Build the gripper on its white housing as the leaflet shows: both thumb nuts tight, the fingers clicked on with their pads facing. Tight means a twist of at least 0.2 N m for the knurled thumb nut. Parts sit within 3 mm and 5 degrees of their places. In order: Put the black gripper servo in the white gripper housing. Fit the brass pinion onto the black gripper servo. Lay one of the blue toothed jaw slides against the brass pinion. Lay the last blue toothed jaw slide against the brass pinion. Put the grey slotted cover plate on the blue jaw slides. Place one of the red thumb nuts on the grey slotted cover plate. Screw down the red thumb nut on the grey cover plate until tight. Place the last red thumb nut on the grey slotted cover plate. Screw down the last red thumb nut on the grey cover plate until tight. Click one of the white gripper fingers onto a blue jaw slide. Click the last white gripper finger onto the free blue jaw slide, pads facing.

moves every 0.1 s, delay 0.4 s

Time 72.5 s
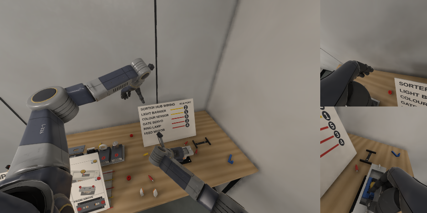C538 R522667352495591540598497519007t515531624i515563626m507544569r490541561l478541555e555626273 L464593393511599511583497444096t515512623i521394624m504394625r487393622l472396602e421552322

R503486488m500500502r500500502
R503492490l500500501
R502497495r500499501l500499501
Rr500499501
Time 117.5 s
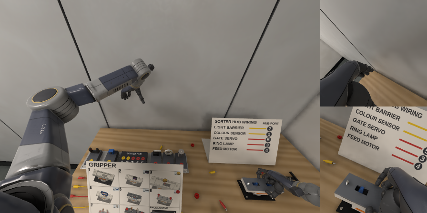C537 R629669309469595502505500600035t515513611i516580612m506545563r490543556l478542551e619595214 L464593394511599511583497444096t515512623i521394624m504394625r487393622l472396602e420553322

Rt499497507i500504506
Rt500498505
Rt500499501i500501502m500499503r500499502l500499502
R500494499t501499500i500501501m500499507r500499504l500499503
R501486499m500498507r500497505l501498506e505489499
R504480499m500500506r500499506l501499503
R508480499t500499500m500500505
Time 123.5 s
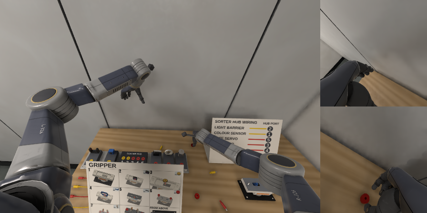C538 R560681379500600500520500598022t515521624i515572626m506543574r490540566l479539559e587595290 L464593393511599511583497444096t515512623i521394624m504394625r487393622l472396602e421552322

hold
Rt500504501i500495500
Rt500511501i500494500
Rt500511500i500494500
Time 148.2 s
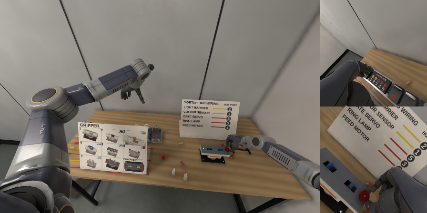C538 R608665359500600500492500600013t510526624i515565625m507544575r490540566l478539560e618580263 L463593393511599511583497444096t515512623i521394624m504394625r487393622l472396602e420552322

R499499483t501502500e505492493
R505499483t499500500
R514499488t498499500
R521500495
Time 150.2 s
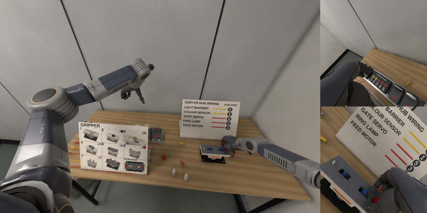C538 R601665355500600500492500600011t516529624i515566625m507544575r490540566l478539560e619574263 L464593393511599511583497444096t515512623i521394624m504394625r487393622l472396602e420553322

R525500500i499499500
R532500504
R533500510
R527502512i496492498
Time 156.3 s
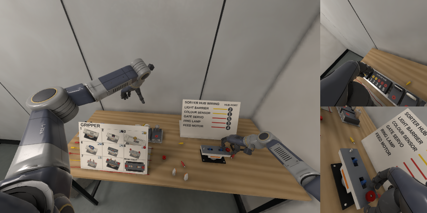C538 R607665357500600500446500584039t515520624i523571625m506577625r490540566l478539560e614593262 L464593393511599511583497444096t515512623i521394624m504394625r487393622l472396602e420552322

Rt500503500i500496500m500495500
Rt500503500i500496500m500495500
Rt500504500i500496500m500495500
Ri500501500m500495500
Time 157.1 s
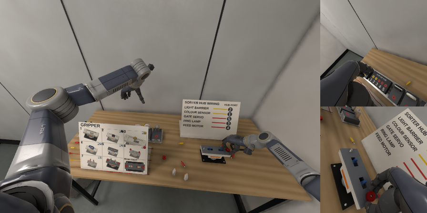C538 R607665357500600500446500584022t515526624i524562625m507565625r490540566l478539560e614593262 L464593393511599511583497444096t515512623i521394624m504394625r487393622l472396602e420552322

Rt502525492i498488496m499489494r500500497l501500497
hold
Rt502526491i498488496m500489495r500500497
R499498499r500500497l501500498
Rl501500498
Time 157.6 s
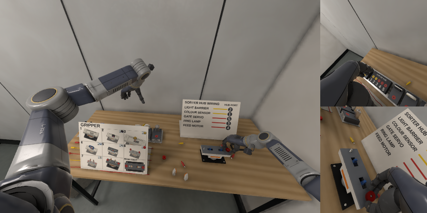C538 R607665356500600500446500584017t515529624i523562625m506560624r490540565l479539559e614593262 L464593393511599511583497444096t515512623i521394624m504394625r487393622l472396602e420552322

Rr500500497l500500498
Rr500500497l500500498
R499498499
Rr500501497l500501498
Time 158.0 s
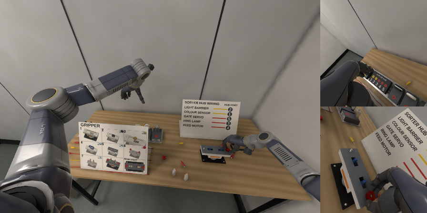C538 R607665356500600500446500584017t516530624i523562625m506560624r490540561l479539555e614593262 L464593393511599511583497444096t515512623i521394624m504394625r487393622l472396602e420552322

hold
hold
Rr499501499l500501499
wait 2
R499497499499500500500t501525490r500501499l500501499
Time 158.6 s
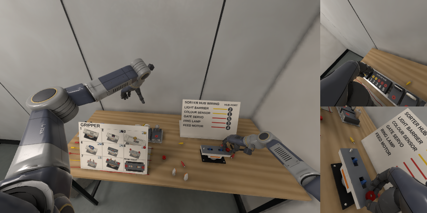C538 R607665356500600500446500584017t516530624i523562625m506560625r490541557l478541552e614593262 L464593393511599511583497444096t515512623i521394624m504394625r487393622l472396602e420552322

hold
Rt501526489i498486495m499488494r500502499
Rt502530487i498484494m499486493
Rt502533485i498483493m499484492
Rt503535484i498482493
Ri497482493
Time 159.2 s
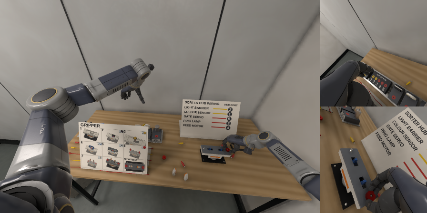C538 R607665356500600499446501584016t515530624i523562625m506561625r490543556l478542551e614593262 L463593393511599511583497444096t515512623i521394624m504394625r487393622l472396602e420552321

hold
R498498499
R499499499
R499500499t502530487i497485494m500487494
Rt501524491i498488496m500490496
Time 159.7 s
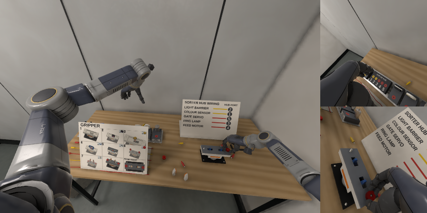C538 R607665356500600499446501584016t515530624i524562625m506560624r490543556l478542551e614593262 L463593393511599511583497444096t515512623i521394624m504394625r487393622l472396602e420552321

hold
Rt501526490i498487495m499489495
Rt502530487i497485494m499487493
Rt502533485i497483493m499485493
Rt503535484i497482493m499484493
Rt502530487i498485494m499487494
R499500499500502500500
R499500499500508500500t501524491i498488496m500490496
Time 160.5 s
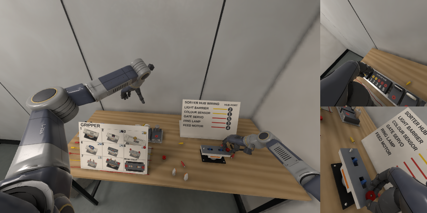C538 R607665357500600499446501584016t515530624i524561625m506560625r490543556l478542551e614593263 L464593393511599511583497444096t515512623i521394624m504394625r487393622l472396602e420553322

R499500499500513500500t501528489i497486495m500489495
R499499499501514500500t503532486i496485494m500487494
R499500499501515499500t505535484i496483493m500484492
R500500500500516499500e505489499
R501499500499515500500
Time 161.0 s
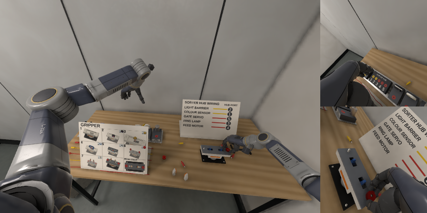C538 R607665357500600499456501590015t514530624i525561625m505560625r490543556l478542551e615593260 L464593393511599511583497444096t515512623i521394624m504394625r487393622l472396602e420553322

R501499500500515500500t508535484
R501500499500516500500
R502500499500516500500e503484505
R502500499500516500500t511535484
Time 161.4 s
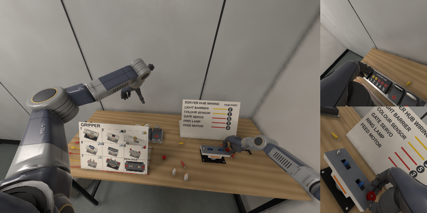C537 R607665357500600499477501597015t511531623i523560624m506561625r490543556l478542551e618589259 L464593394511599511583497444096t515512623i521394624m504394625r487393622l472396602e421553322

R502499499500516500500
R502500499500516500500
R501500499500516500500
R502499499500515499500t512535483
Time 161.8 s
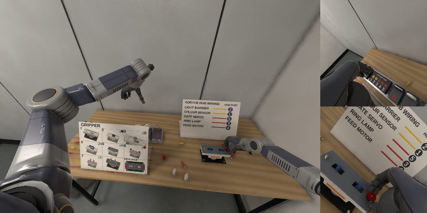C537 R607665357500600500501500600015t510531623i523560624m506561625r490543556l478542551e620582260 L464593394511599511583497444096t515512623i521394624m504394625r487393622l472396602e421552322

R502500499500514499500e497501505
R502499499500511500500
R502499499499506500500
Rt514535483
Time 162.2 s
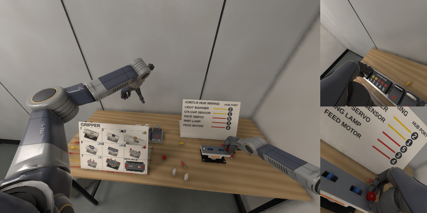C538 R607665357500600500523500597015t510531623i524560624m506561625r490543556l478542551e619581261 L464593393511599511583497444096t515512623i521394624m504394625r487393622l472396602e421552322

hold
hold
Rt509523492i498490496m499489495
Rt501504499i500498499m500498499
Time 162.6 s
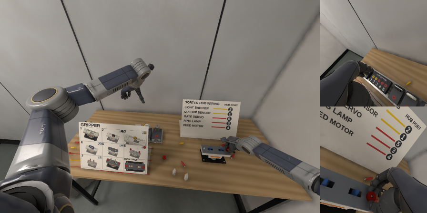C538 R607665357500600500532500595015t510531623i524560624m506561625r490543556l478542551e619581262 L464593393511599511583497444096t515512623i521394624m504394625r487393622l472396602e421552322

Rt499499500i500501500m500501500
Rt500498500i500502500m500503500
Rt500497500i499503500m500504500
Rt501496500i500505500m500506500r500499501l500499501
Rt503497500i499506500r500499502l500500503
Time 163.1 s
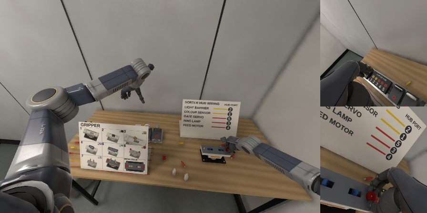C538 R607665357500600500532500595017t510529623i524561624m506562625r490543556l478542551e619581262 L464593393511599511583497444096t515512623i521394624m504394625r487393622l472396602e421552322

Rt504499501i500503501r500498506l500499504
Ri500501501r500499504l501498506
R499498499r500499507
R499498499500496500500r500499505l500499502
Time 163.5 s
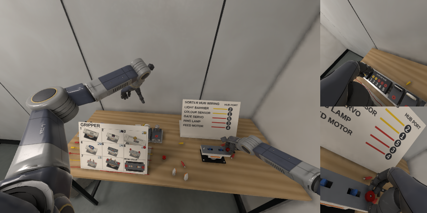C538 R607665357500600500533500594026t511525624i524565624m506567625r490543556l478542551e619581262 L464593393511599511583497444096t515512623i521394624m504394625r487393622l472396602e420552322

R498498498500485500500t501500500r500499503l500500502
R499499498500476500500i500501500r500500502
R500499499500475500500r500500501e501495499
R500498500500476500500
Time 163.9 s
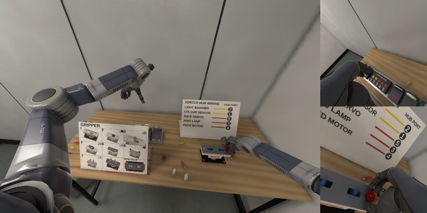C538 R607664357500600499532501595028t514525624i524568625m506568625r490541563l478540557e619581262 L464593393511599511583497444096t515512623i521394624m504394625r487393622l472396602e420552322

R499498500500475500500
R498499499500474500500l501499501
R499500498501473500500
R499500498501473500500
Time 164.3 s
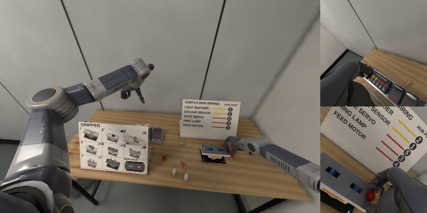C538 R607664356501600499499501600029t515525624i524568626m506568625r490540566l478540559e620580261 L464593393511599511583497444096t515512623i521394624m504394625r487393622l472396602e420552322

R498499498500477500500
R498500499500487500500
Rt500505500i500494500m500495500
R500501498
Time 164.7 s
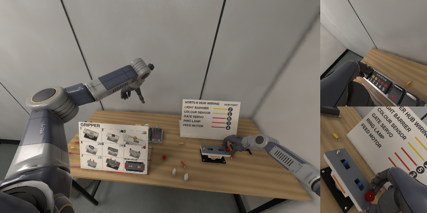C538 R607664356500600499461501592029t515525624i524569626m506568625r490540566l479539560e616590260 L464593393511599511583497444096t515512623i521394624m504394625r487393622l472396602e420552322

Rt500505500i500494500
Rt500499500i500494500m500495500
Ri500499500m500495500
Rt500504499i499497499m500499499
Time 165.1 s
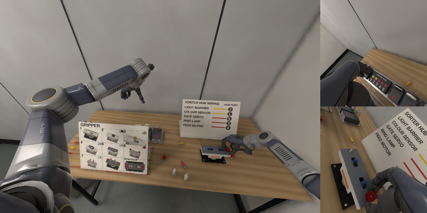C538 R607665356500600500446500584024t515527625i524566626m506566625r490540566l479539560e615592262 L464593393511599511583497444096t515512623i521394624m504394625r487393622l472396602e420552321

Rt502520494i498491496m500493496r500500498l500501498
Rt503530489i497485495m500489494r500500497l501500497
Ri498485495m499488495
R499499499500501500500t502528489i497484494m499488494r500500497l501500497
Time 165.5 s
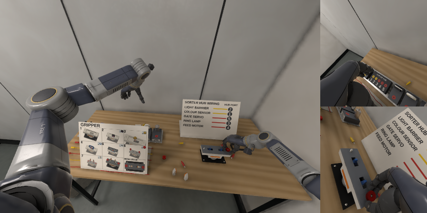C538 R607665356500600500446500584020t515527625i524562626m506562626r490540566l479539560e615592262 L464593393511599511583497444096t515512623i521394624m504394625r487393622l472396602e420552322

R499499500500507500500m499487494r500500497
R499499499500513500500t503529489l500500498
R500499499501515500500t504531487i497484493r500500497l500500498
R500499500501515500500t505532487i497483494m500486494l500500498e505490497
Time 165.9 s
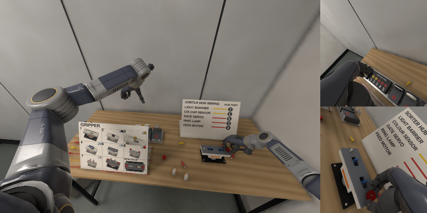C538 R607665356500600500446500584016t515531624i524562626m506561624r490540563l479539557e615592262 L464593393511599511583497444096t515512623i521394624m504394625r487393622l472396602e420552322

R501499500500515499500t507534485i497483493m500485493r500501497l500501498
R501499500500515499500t509537483i497482493m500483492l500501498
R502499500500516500500r500501498
R502499499500516500500t511537483r500501498l500501499
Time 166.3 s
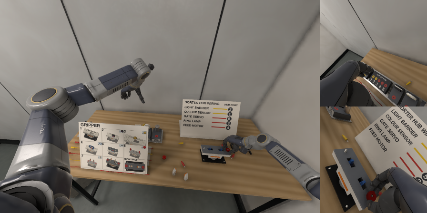C538 R607665356500600500463500593015t512530624i523560625m505561624r490540560l479539554e617589259 L464593393511599511583497444096t515512623i521394624m504394625r487393622l472396602e421552322

R502499499500516499500t513537482l500501499
R503499499500516499500
R503499499500516500500t516537482i497484493m497481490r499502499l500501499
R503499499500516500500e498488510
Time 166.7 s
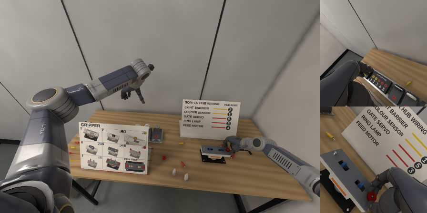C538 R606665357500600499485501599015t509531624i523559625m508562625r490541557l479540552e620584259 L464593394511599511583497444096t515512623i521394624m504394625r487393622l472396602e421553322

R503499499500516499500t518537483
R503499499500516499500
R503498499500515499500
R499498499500512500500t517536482i496479491m499487493
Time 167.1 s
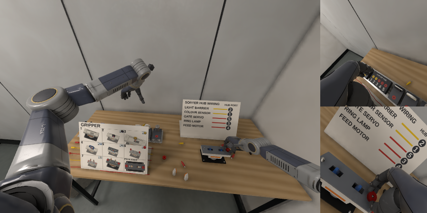C538 R606665356500600500508500600014t507532623i524559625m507563625r490542556l478542551e620577262 L464593393511599511583497444096t515512623i521394624m504394625r487393622l472396602e421553322

Ri495477490m499489495
Ri495476489m500499500
R495499502i495474488m501506505
Rt511532484i501477491m501500500
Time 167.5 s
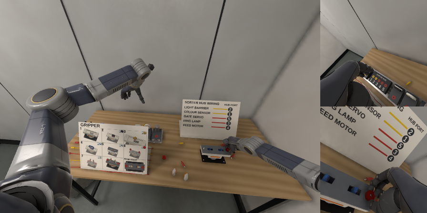C538 R608665356501600500530500595011t511533623i524562626m506556622r490543556l478542551e619578263 L463593393511599511583497444096t515512623i521394624m504394625r487393622l472396602e420552322

hold
Rt505527486i497479492m499491496
R497499498500500500500t502516491i496482493 B500500500
hold
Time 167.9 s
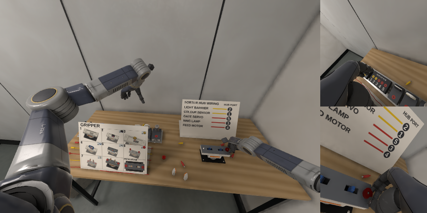C537 R609665356501600500534500594005t515537622i521562625m505551621r490543556l478542551e619578263 L463593394511599511583497444096t515512623i521394624m504394625r487393622l472396602e420552322

Rt504516491i498481492m501491495
Rt504517491
Ri498480492m501491496
Rt503518490i498479491m499490495
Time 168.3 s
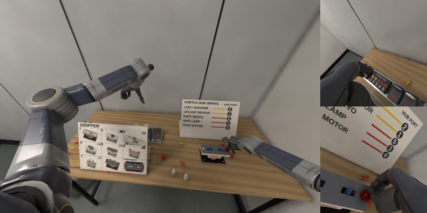C538 R610665356501600500534499594000t516553617i521556625m504550621r490543556l478542551e619578262 L463593393511599511583497444096t515512623i521394624m504394625r487393622l472396602e420552321

Ri495479491
Rt501519489m497489494
R500498498500500500500i496479490
R499499498500500500500i494479491
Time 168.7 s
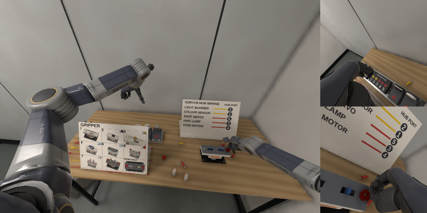C538 R611665356502600501534499594000t519553618i527556625m508550622r490543556l478542551e619578262 L463593393511599511583497444096t515512623i521394624m504394625r487393622l472396602e420552322

R498499498t502519489i493479491m499491495
Rt502520488i495478490
Ri495477490
hold
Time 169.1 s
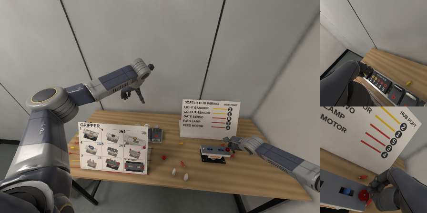C538 R611664356501600501535499594000t517554618i525555626m506547621r490543556l478542551e619578262 L463593393511599511583497444096t515512623i521394624m504394625r487393622l472396602e420552321

Rt504514491m500496498
hold
Rt503509495i495485493m500499500r500500501l500500501
Rt500491503i497497497m501512504r500498504
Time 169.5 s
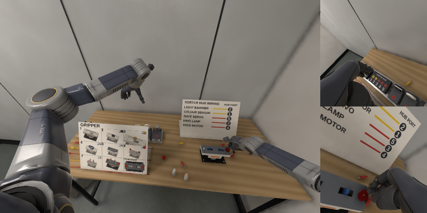C538 R611664357502600501535499594000t516559616i525552625m505542618r490543556l478542551e619578262 L463593393511599511583497444096t515512623i521394624m504394625r487393622l472396602e420552321

Rt498471508i497512500m501522506r500497508l501497505
Rt499470508i497516501m500525506r500498505l501496506
Rt498468508i500515500m501521505r500500503l501498506
Rt498475506i499510501m501513503r500500502l500500504
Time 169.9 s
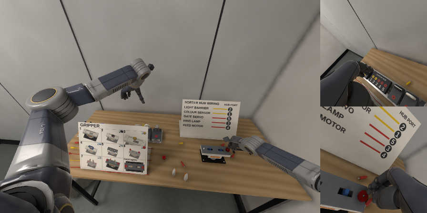C538 R612664357502600501535498594000t517560616i529551625m505542619r490543556l478542551e619578262 L463593393511599511583497444096t515512623i521394624m504394625r487393622l472396602e420552321

Rt500484502i499504500
Rt500495500r500500502
Rt500499500r500500502l501500501
Rt500502500
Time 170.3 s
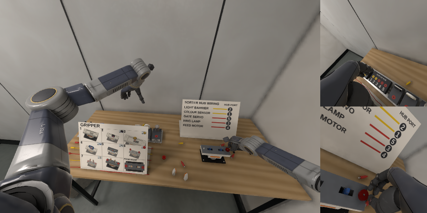C537 R611664356502600501535499594021t515532623i525567625m506567625r490541563l478539557e619578262 L464593393511599511583497444096t515512623i521394624m504394625r487393622l472396602e420552322

hold
hold
hold
hold
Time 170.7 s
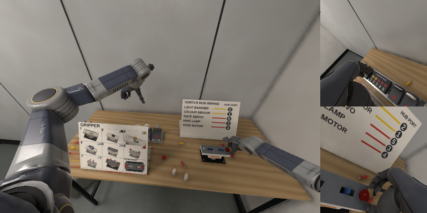C538 R611665356502600500534499594031t515523624i524569625m506569625r490540565l479539560e619578262 L464593393511599511583497444096t515512623i521394624m504394625r487393622l472396602e420552322

hold
Rt500498500i500501500m500502500
hold
R498498499m500501500
R491493499499499501500
R486487499499498501500
R490483500
R497484499
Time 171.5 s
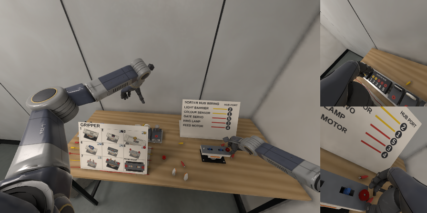C538 R611664356502600500534499594033t515523624i524570625m506571625r490540566l479539560e619578262 L464593393511599511583497444096t515512623i521394624m504394625r487393622l472396602e420552322

R499490499
Re499496503
hold
hold
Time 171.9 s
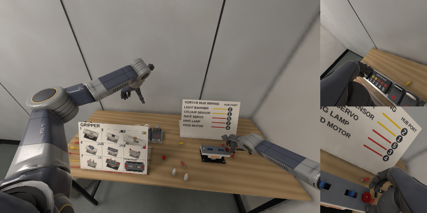C538 R607659357501600500533500594033t515522624i524570625m506571625r490540566l479539560e620575262 L464593393511599511583497444096t515512623i521394624m504394625r487393622l472396602e420552322

hold
hold
R499500498
R498500499
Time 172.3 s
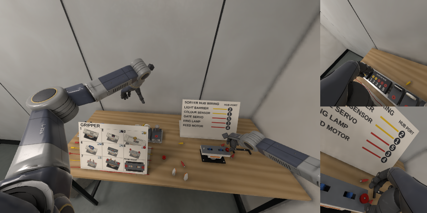C538 R607657357501600500533500594033t515522624i524570625m506571625r490540566l479539560e620574263 L464593393511599511583497444096t515512623i521394624m504394625r487393622l472396602e420553322

hold
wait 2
Rt500499500i499503500m500499499
Rt500491502i498512502m499489492
Rt500479501i496524501m499478477
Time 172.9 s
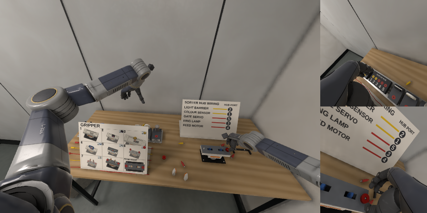C538 R607658357501600500533500594033t515522624i524570625m506571625r490540566l479539560e620574263 L464593393511599511583497444096t515512623i521394624m504394625r487393622l472396602e420553322

Rt500471499i494527499m499477462
Rt500474497i496522497m499484462
Ri497514497m501494473
Ri496506498
Rm501500495
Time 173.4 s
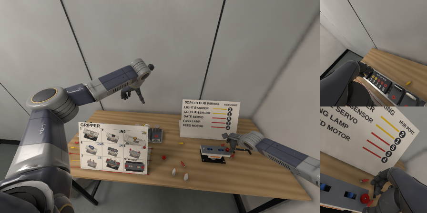C538 R607658357501600500533500594052t515504626i521592627m505550602r490540566l479539560e620574263 L464593393511599511583497444096t515512623i521394624m504394625r487393622l472396602e420553322

Rt501500500i497499500
R495496498500499500500t500508501i499491501
R487490498500497500500t500512501i500489501
R474490499500495500500t500515501i500487501
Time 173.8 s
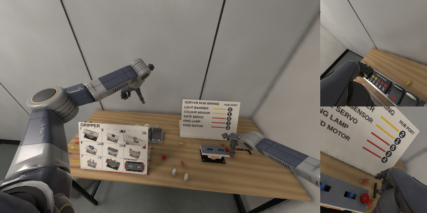C538 R607658357501600500533500594072t515488623i516606624m506544575r490540566l479539560e620574263 L464593393511599511583497444096t515512623i521394624m504394625r487393622l472396602e420553322

R460494499500492500500t500513500i500487500e495496511
R450500498500489501500t500513500i500486500e492501515
R445504498500487500500t500513500i500488500e490506516
R442507498500487500500t500513500i500487500e487510519
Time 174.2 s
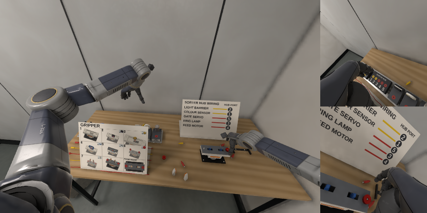C538 R601655357501600500529500596054t515500624i515594625m506544575r490540566l479539560e620573263 L464593393511599511583497444096t515512623i521394624m504394625r487393622l472396602e420552322

R443509498500488500500t500501500i500498500e485510521
R444510498500488501500t501510499i501489499m500500498r500500499l500500499e483510522
R444511498500487501500t500501500i500497500m500500499r500500501l500501500e481511522
R444511498501487500500t500503500l500501500e478511523
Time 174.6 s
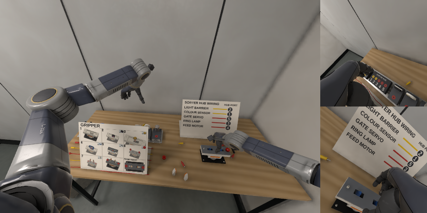C538 R577657356501600500510500599031t515515624i515578625m506544575r490540566l479539560e616575270 L464593393511599511583497444096t515512623i521394624m504394625r487393622l472396602e420553322

R444511498501488500500t500505499i500495499r500500501l501500500e475512523
R444512498500488500500t501518496i502483496m500500498r500500497l500500498e472513523
R445512498500488500500t500505499i500495499m500500501r500500499l500499500e470511523
R445513498500488501500t499496501i499507501r500500501e468511521
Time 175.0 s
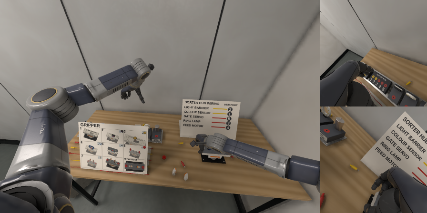C538 R552661356500600500491500600023t515520624i515572625m506543573r490540566l479540560e608579279 L464593393511599511583497444096t515512623i521394624m504394625r487393622l472396602e421552322

R446514498500488501500t499490502r500500502e466512519
R451515498501489500500r500500501e466511517
R458515498501490500500e468510514
R469515498500493501500e474509509
